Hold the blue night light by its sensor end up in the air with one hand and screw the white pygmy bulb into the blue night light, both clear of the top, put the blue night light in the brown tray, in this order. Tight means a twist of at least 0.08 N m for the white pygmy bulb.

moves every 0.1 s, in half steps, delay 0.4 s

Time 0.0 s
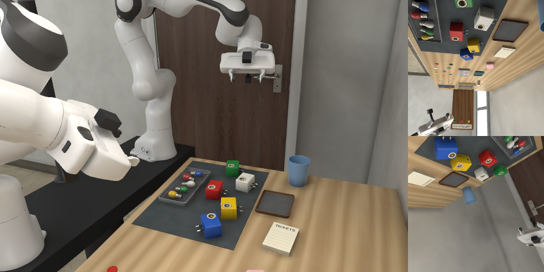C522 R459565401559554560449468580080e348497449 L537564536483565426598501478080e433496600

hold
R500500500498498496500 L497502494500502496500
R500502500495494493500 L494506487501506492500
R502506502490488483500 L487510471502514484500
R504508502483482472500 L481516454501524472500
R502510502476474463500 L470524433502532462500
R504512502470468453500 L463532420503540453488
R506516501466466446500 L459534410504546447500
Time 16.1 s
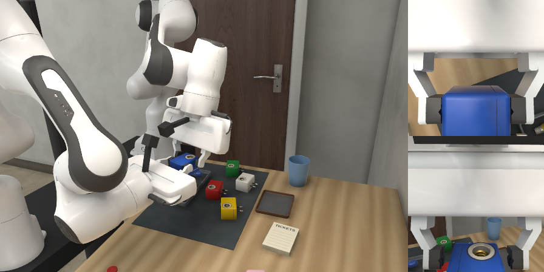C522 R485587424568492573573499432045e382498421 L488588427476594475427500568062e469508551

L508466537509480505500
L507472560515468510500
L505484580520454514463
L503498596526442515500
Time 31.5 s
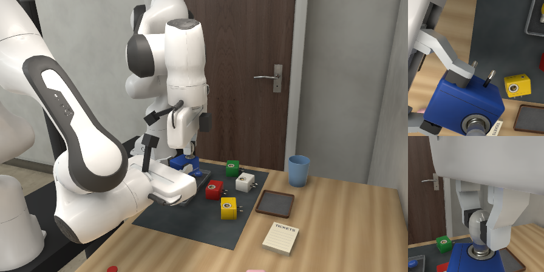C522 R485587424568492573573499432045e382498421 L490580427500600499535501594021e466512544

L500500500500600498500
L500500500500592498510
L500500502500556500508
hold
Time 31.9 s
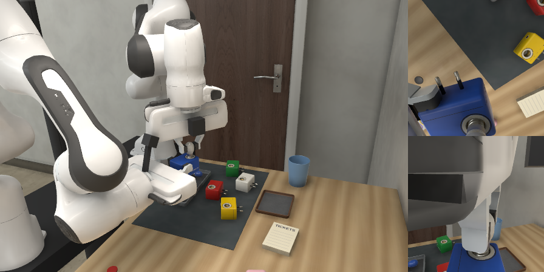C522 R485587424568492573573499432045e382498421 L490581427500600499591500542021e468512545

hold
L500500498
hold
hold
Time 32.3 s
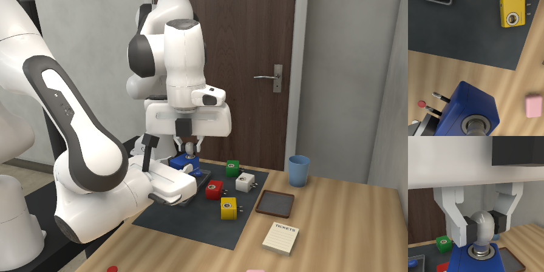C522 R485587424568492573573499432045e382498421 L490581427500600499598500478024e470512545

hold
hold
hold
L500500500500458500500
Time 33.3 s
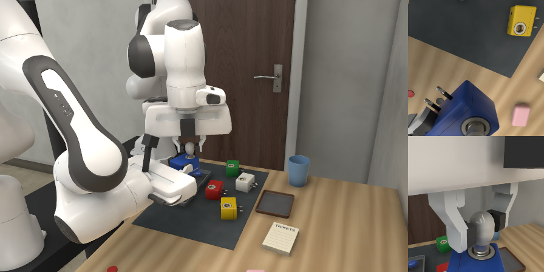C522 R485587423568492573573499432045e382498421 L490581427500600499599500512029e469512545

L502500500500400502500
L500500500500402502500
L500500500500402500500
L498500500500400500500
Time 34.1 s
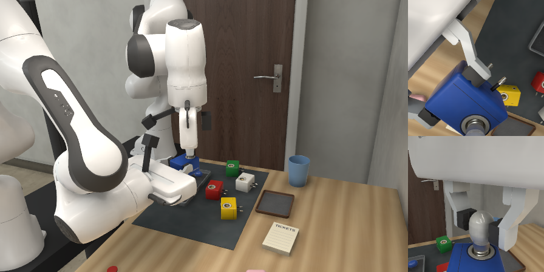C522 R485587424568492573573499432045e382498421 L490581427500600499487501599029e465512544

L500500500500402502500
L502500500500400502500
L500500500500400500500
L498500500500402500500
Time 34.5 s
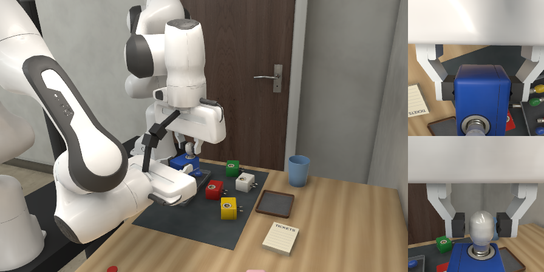C522 R485587423568492573573499432045e382498421 L490581427500600499420501560029e462511544

L500500500500400500500
L502500500500400500500
L498500500500402502500
L498500500500402502500
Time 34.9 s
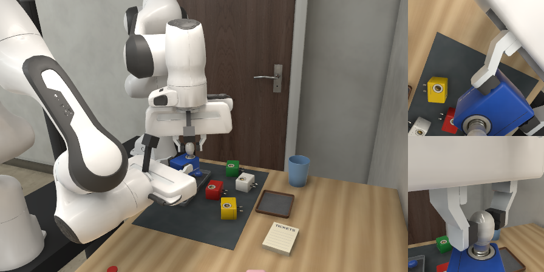C522 R485587423568492573573499432045e382498421 L490580427500600499401500485029e460511543

L502500500500400500500
L500500500500400500500
L500500500500400502500
L500500500500400502500
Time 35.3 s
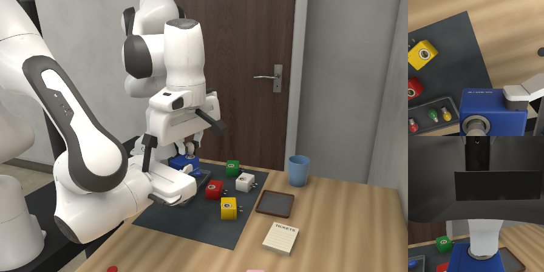C522 R485587424568492573573499432045e382498421 L490580427500600499441499419029e458511543

L500500500500408500500
L500500500500446500500
L498500500500484500500
hold
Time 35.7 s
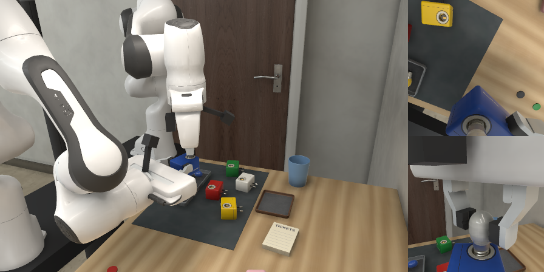C522 R485587424568492573573499432045e382498421 L490580427500600499516499401029e456511542

L500498500500502500483
hold
hold
hold
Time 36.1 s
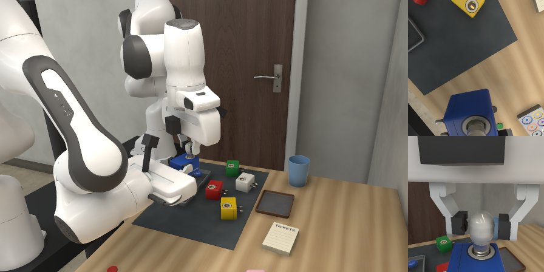C522 R485587423568492573573499432045e382498421 L490581427501600499558499418029e455511542

hold
hold
L500500500500508500500
L500500500500544500500
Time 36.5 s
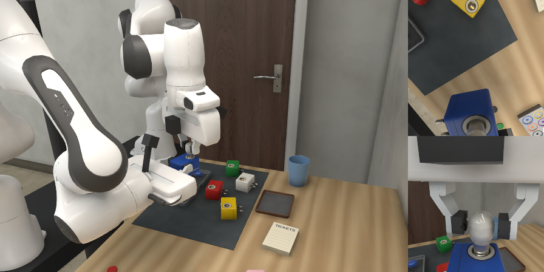C522 R485587424568492573573499432045e382498421 L490580427501600499557499418028e455511542

L500500500500582500500
L500500500500598500500e502498502
L500500500500600498500
L498500500500600498500
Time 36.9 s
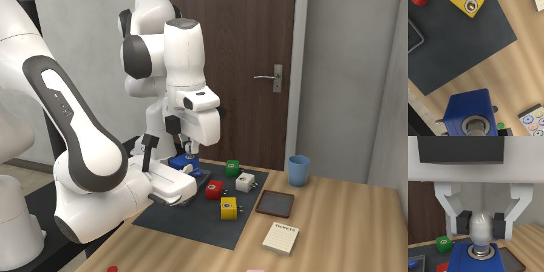C522 R485587424568492573573499432045e382498421 L490580427501600499555499416021e455511542

L500502500500600500500
L500502500500600500500
L500500500500600498500
L500500502500600498500
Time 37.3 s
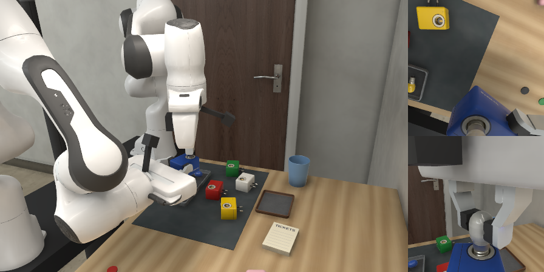C522 R485587424568492573573499432045e382498421 L490580427501600499487499401021e456511542

L500500500500600500500
L500502500500598500500
L500502500500598498500
L500500502500600498500
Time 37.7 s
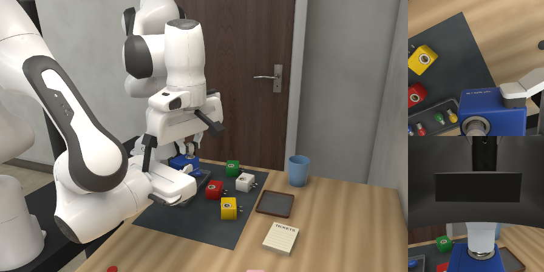C522 R485587424568492573573499432045e382498421 L490580427500600499420499440021e459511543

L500500502500600498500
L500502500500600498500
L500502500500600500500
L500502500500600500500
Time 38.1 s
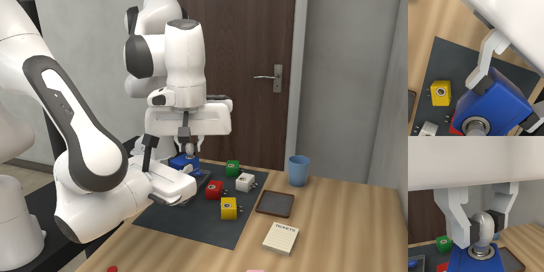C522 R485587424568492573573499432045e382498421 L490581427500600499401500515021e461511543

L502500502500600498500
L500500500500600498500e502500502
L502500500500600498500
L500500500500600498500
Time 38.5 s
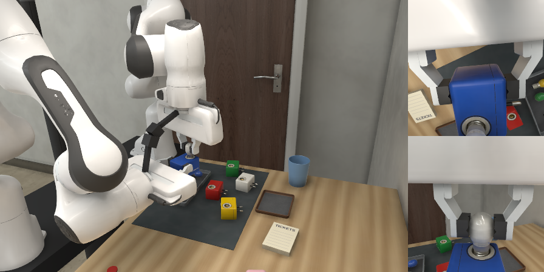C522 R485587424568492573573499432045e382498421 L490581427500600499441500581021e463512544

L502502502500598500500
L500502500500598500500
L500500500500600500500
L500500500500600500500
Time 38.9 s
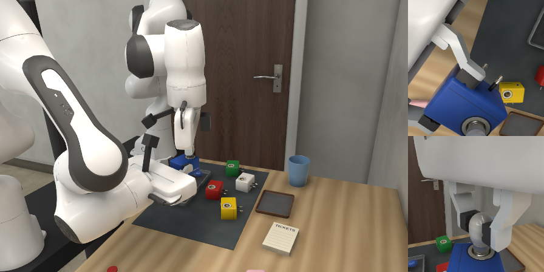C522 R485587423568492573573499431045e382498421 L490581427500600499517501599021e465512544

L500502500500600498500
L500502500500600500500
L500500500500592500510
L500500500500556500508
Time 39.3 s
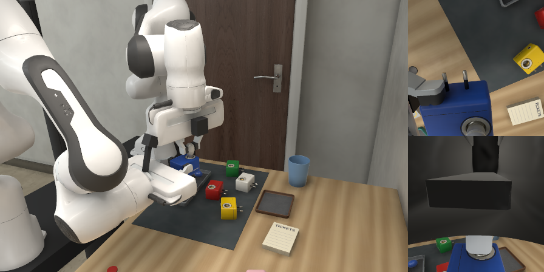C522 R485587424568492573573499431045e382498421 L490581427500600499582500558021e467512545

hold
L500500500500500500500
hold
hold
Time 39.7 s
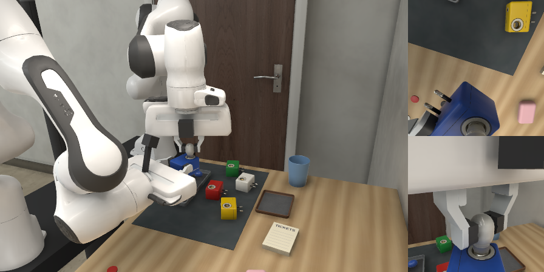C522 R485587423568492573573499431045e382498421 L490581427500600499599500484021e470513545

hold
hold
hold
L500500500500456500500
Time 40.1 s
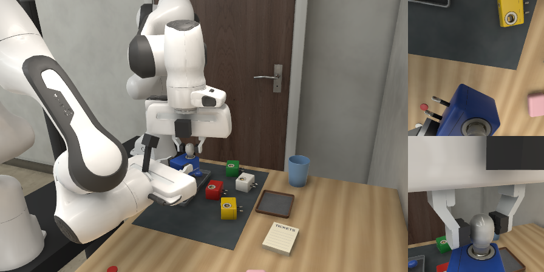C522 R485587423568492573573499432045e382498421 L490581427500600499597500477029e470513545

L500500500500412500500
L498500498500398500500
L500500500500398500500
L500500500500400500500
L500500500498400500500e483496496
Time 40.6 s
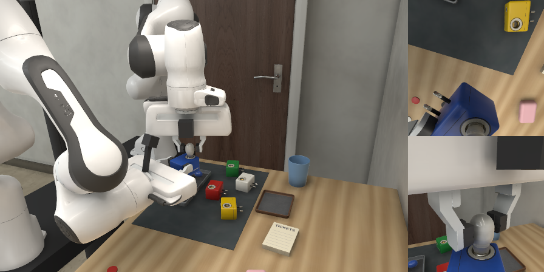C522 R485587424568492573573499432045e382498421 L490581427500600499600500501029e470512545

L500500500498400502500e483498496
L500500500500400502500
L500500500500400500500
L498500498500400500500
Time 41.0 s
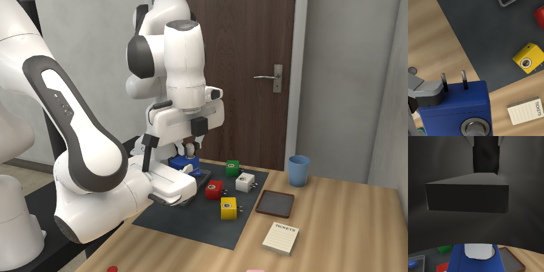C522 R485587424568492573573499432045e382498421 L490581427500600500569500572029e468512544

L498498500500402500500
L502500500500402500500
L500500500500400500500
L498500500500400500500
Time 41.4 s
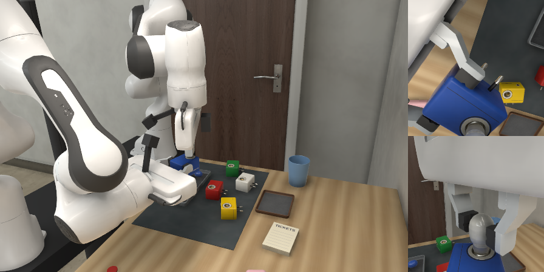C522 R485587424568492573573499432045e382498421 L490581427500600499497501600029e465512544

L500500500500400500500
L500500500500400502500
L500500500500400502500
L500500500500400500500
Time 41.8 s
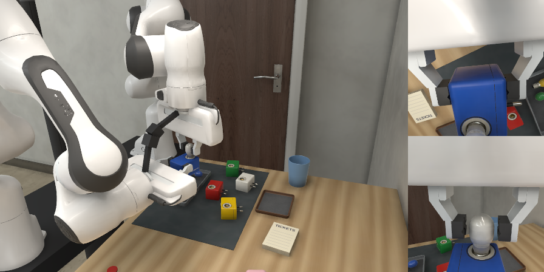C522 R485587423568492573573499432045e382498421 L490581427500600499427501568029e463512543

L498500498500402500500
L500502500500402500500
L502502500500400500500
L500500500500400502500
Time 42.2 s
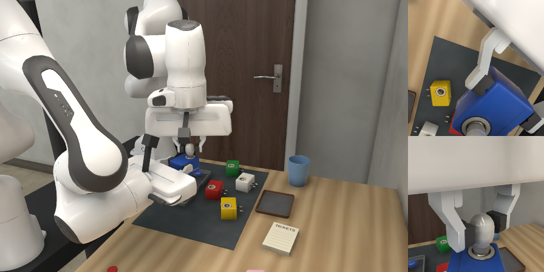C522 R485587424568492573573499432045e382498421 L490581427500600499400500495029e461511543

L498500500500400502500
L500500500500400500500
L500500500500400500500e483502496
L500500500500400502500
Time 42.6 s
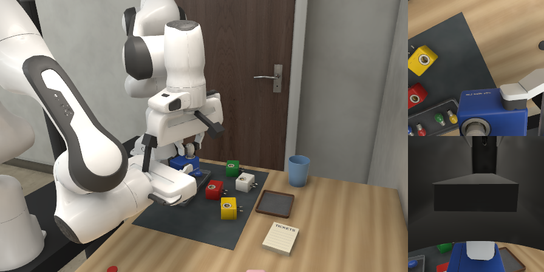C522 R485587424568492573573499432045e382498421 L490581427500600499433499426029e459511543

L500500500500402502500
L500500500500408500500
L500500500500444500500
L498500498500484500500
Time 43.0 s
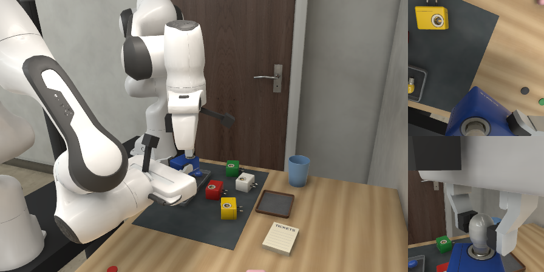C522 R485587424568492573573499432045e382498421 L490581427500600499506499400029e456511542

hold
L500500500500502500483
hold
hold
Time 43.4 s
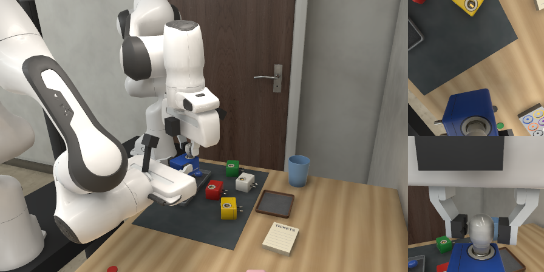C522 R485587423568492573573499432045e382498421 L490581427500600499558499418029e454512541

hold
L500500500500508500500
L500500500500544500500
L500500500500582500500
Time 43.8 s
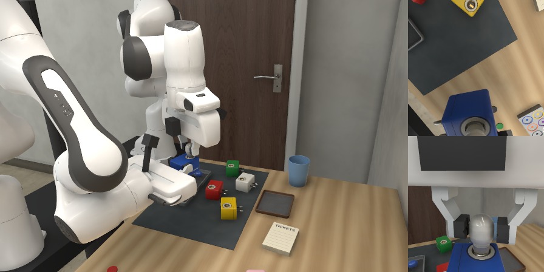C522 R485587423568492573573499431045e382498421 L490581427500600499557499418022e455512541

L500500500500600498500
L500500500500600498500
L500500500500600500500
L500500500500600500500
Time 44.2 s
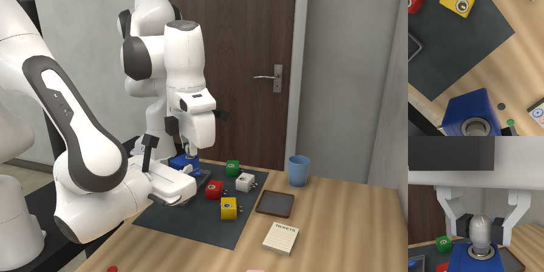C522 R485587423568492573573500431045e382498421 L490581427500600499536499407021e455512541

L500500500500600498500
L500500498500600498500
L500500498500600498500
L500500500500600498500
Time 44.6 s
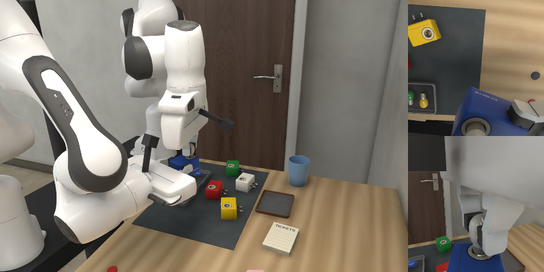C522 R485587423568492573573499431045e382498421 L490581427500600499458499409021e457511542

L500500500500600498500
L500500500500600500500
L500500498500598500500
L500500500500598498500e502500500
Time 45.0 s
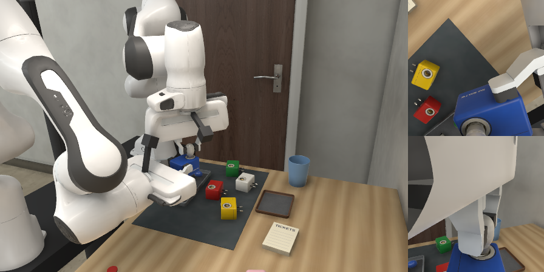C522 R485587423568492572573499431045e382498421 L490581427500600499406500467021e460511543

L500500498500600498500
L498500498500600498500
L500500500500600498500
L498500500498600500500
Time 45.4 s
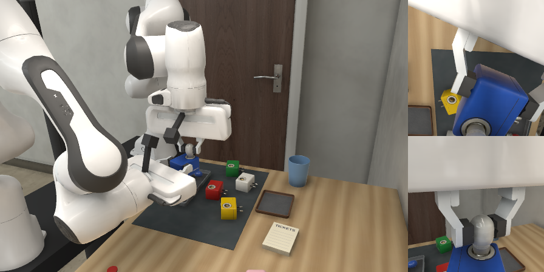C522 R485587423568492572573499431045e382498421 L490581427500600499410500543021e462512543

L500500498500600500500
L500500498500600500500
L498500500498600500500
L500500500498600500500
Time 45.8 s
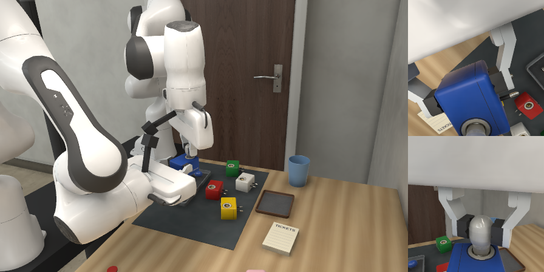C522 R484587423568492573573499432045e382498421 L490581427500600500468500595021e463512543

L500500500500600498500
L500500498500600498500
L500500500500600500500
L500500500500598500500
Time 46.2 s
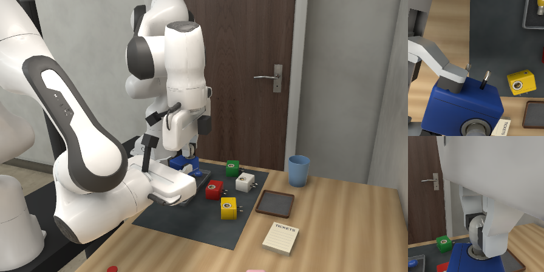C522 R485587424568492573573499432045e382498421 L490582427500600499545501589021e466512544

L500500500500598500500e504500502
L500500500500592500510
L500500500500556500508
L500500500500518500500
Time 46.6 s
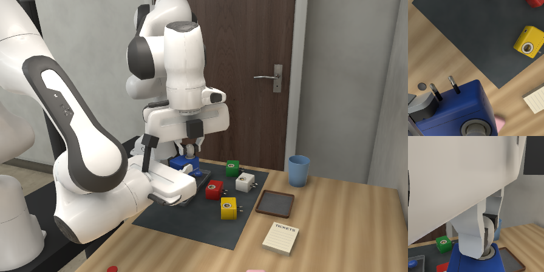C522 R485587423568492573573499431045e382498421 L490582427500600499595500531021e469512545

hold
hold
hold
hold
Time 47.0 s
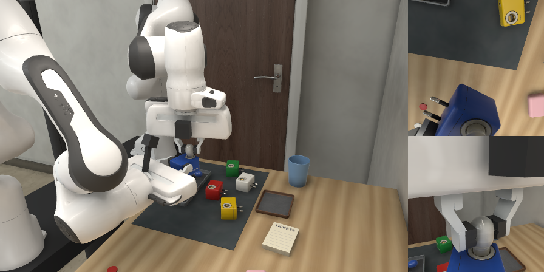C522 R485587424568492573573499432045e382498421 L490582427500600499597500476021e470513545

hold
L500500500500456500500
L500500500500412500500
L498500500500398500500
L500500500500398500500
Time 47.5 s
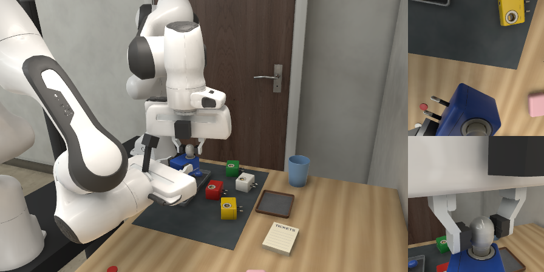C522 R485587424568492573573499432045e382498421 L490582427500600499597500477029e470513545

L500500500500398502500
L500500500500400502500
L500500502500400500500
L500500500500400500500
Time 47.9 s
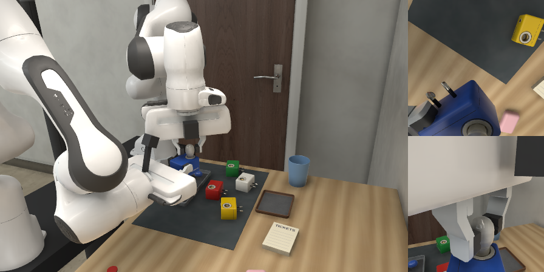C522 R485587424568492573573499432045e382498421 L490582427501600499595500530029e468512544

L500500500500400500500
L500500500500400500500
L500500500500400500500
L500500500500402500500
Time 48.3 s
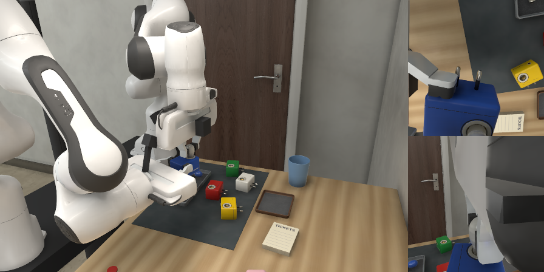C522 R485587423568492573573499432045e382498421 L490582427500600500545500589029e466512544

L500500500500402500500
L500498500500400500500
L500500500500400500500
L500500500500400500500
